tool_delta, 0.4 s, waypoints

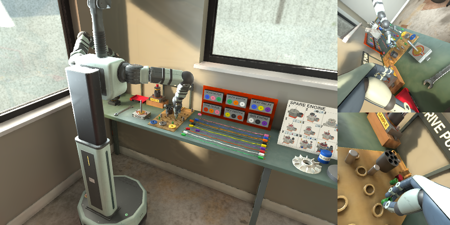R 74 825 1549, 0 100 0, 14 0 99, 7, tips 13 29 105, 21 47 106, 5 49 106, -8 34 55. L -350 625 1807, 0 100 0, -92 0 39, 81, tips 13 10 103, 18 -89 104, 3 -89 105, -11 -90 102. Base. Camera 1638, 1 46 89, 100 -2 0

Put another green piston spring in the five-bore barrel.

R505507477500500500493t500505498i499500499m500499499r500500497 L500500500500500500500 B500500500
